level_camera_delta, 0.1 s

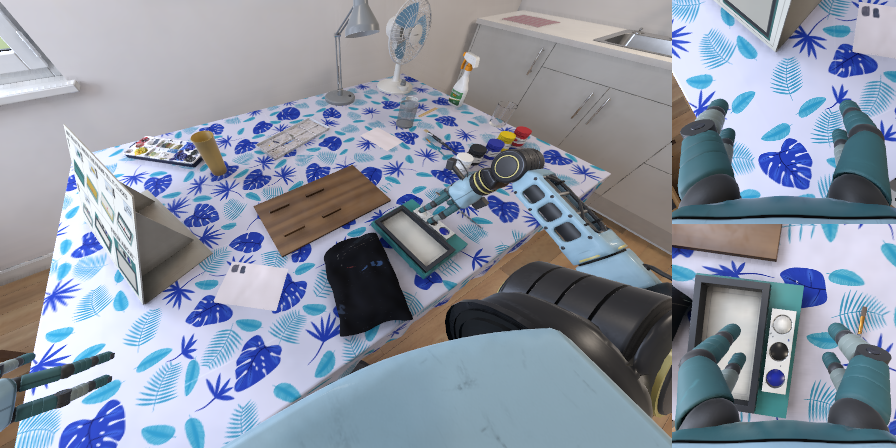R 297 483 443, -32 89 32, 74 2 67, 91, tips 19 -53 131, 19 54 132, -19 54 131, -19 -54 131. L -456 444 36, -1 86 50, 100 0 2, 112, tips 19 66 131, 19 -66 131, -19 -66 131, -19 66 131. Base. Head -26 52. Camera 566, 0 79 61, 100 0 0

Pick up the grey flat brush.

R509501505498475497481t500511496i500490500m500489497r500511498 L500500500 B500500500
